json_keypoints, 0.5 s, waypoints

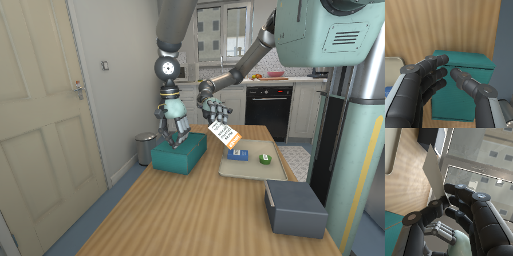R 373 64 178, -17 97 -17, -32 11 94, 0, tips 0 -8 144, 23 1 146, 0 7 147, -23 -1 145. L 523 121 125, -2 0 -100, 95 -32 -2, 4, tips 0 11 145, 23 -9 147, 0 -10 146, -23 -10 146. Base. Camera 425 684 359, 6 -95 -32, -100 -5 -4
{"right": {"points": [394.0, -52.6, 198.3, 376.4, 62.6, 168.1, 369.9, 64.8, 186.9], "thumb": [0.0, -7.8, 144.3], "index": [23.0, 0.7, 145.5], "middle": [0.0, 6.7, 147.2], "ring": [-23.0, -1.2, 144.6]}, "left": {"points": [525.1, 120.5, 244.9, 534.0, 117.0, 124.7, 511.7, 124.6, 125.1], "thumb": [0.0, 11.3, 144.8], "index": [23.0, -9.5, 146.7], "middle": [0.0, -10.0, 146.3], "ring": [-23.0, -10.1, 146.2]}, "base": [0.0, 0.0, 0.000]}

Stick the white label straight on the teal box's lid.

{"right": {"points": [483.5, -121.7, 196.7, 472.6, -4.3, 172.5, 463.2, -3.2, 190.1], "thumb": [0.0, -2.3, 141.5], "index": [23.0, -0.7, 145.0], "middle": [0.0, 1.0, 144.9], "ring": [-23.0, -1.6, 144.4]}, "left": {"points": [525.2, 120.5, 244.7, 534.3, 116.9, 124.5, 511.7, 124.8, 125.0], "thumb": [0.0, 11.9, 144.8], "index": [23.0, -9.3, 146.7], "middle": [0.0, -10.8, 146.5], "ring": [-23.0, -10.2, 146.2]}, "base": [-0.4, 0.3, 0.000]}
